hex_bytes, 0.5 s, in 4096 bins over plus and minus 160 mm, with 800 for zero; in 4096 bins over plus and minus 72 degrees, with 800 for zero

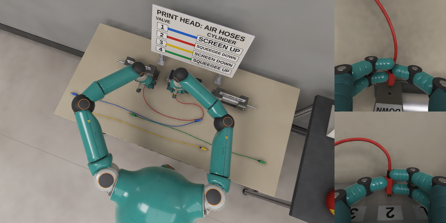R 49 1200 423, -4 100 2, -96 -4 29, 4, tips 0 -13 130, 12 7 131, -12 9 131. L -125 1200 462, 7 100 5, -93 5 36, 1, tips 0 12 132, 12 -3 130, -12 -10 132. Base. Camera 1238, -1 97 25, 100 1 0

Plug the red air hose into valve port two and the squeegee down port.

800800800800800800FFF8008008008008008008008008007697FA81B80472E7FBFFF800800800800800800800800800800800800
